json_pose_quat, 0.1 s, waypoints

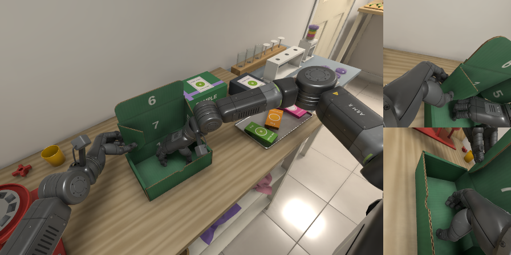R 534 -21 17, 0 1 -100, 64 76 1, 64, tips 15 6 124, 21 85 125, 4 85 125, -12 87 121, -27 89 109. L 608 81 138, 0 -88 -47, -100 0 -1, 19, tips 14 -31 123, 21 -64 126, 5 -67 125, -12 -69 122, -28 -93 108. Base. Camera 167 179 585, 57 -43 -70, -63 -77 -4
{"right": {"position": [0.534, -0.021, 0.017], "rotation": [0.001, 0.343, 0.939, 0.004], "gripper": 0.064, "thumb": [0.015, 0.006, 0.124], "index": [0.021, 0.085, 0.125], "middle": [0.004, 0.085, 0.125], "ring": [-0.012, 0.087, 0.121], "little": [-0.027, 0.089, 0.109]}, "left": {"position": [0.608, 0.081, 0.138], "rotation": [0.363, 0.603, -0.608, 0.366], "gripper": 0.019, "thumb": [0.014, -0.031, 0.123], "index": [0.021, -0.064, 0.126], "middle": [0.005, -0.067, 0.125], "ring": [-0.012, -0.069, 0.122], "little": [-0.028, -0.093, 0.108]}, "base": [0.000, 0.000, 0.000]}

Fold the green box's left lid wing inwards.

{"right": {"position": [0.532, -0.024, 0.013], "rotation": [-0.003, 0.345, 0.939, -0.007], "gripper": 0.062, "thumb": [0.015, 0.008, 0.124], "middle": [0.004, 0.086, 0.125], "ring": [-0.012, 0.088, 0.121], "little": [-0.027, 0.088, 0.109]}, "left": {"position": [0.605, 0.117, 0.138], "rotation": [0.365, 0.604, -0.608, 0.364], "gripper": 0.052, "thumb": [0.015, -0.010, 0.123], "index": [0.020, -0.084, 0.124], "middle": [0.005, -0.083, 0.124], "ring": [-0.012, -0.084, 0.121], "little": [-0.028, -0.101, 0.104]}, "base": [0.000, 0.000, 0.001]}
